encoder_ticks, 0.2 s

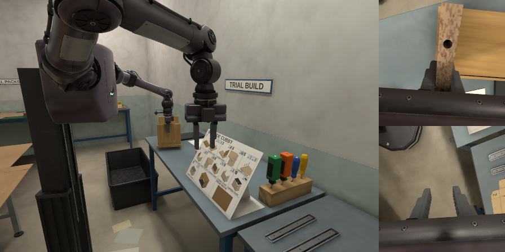R joints 130 58 -126 112 -81 18 49, 444 -291 365, 0 0 -100, 100 -1 0, 36. L joints 63 82 -86 67 -66 3 73, 383 630 160, 2 4 -100, 5 100 4, 16. Torso joints 879. Base. Camera 314 -816 556, 15 96 -24, 99 -16 0
3522,2706,613,3320,1125,2250,2607,36,2770,2980,1065,2810,1297,2088,2879,16,879,0,0,2048

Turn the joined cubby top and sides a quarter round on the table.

3525,2709,607,3322,1128,2249,2606,36,2795,2973,1046,2811,1306,2038,2955,0,880,0,0,2048
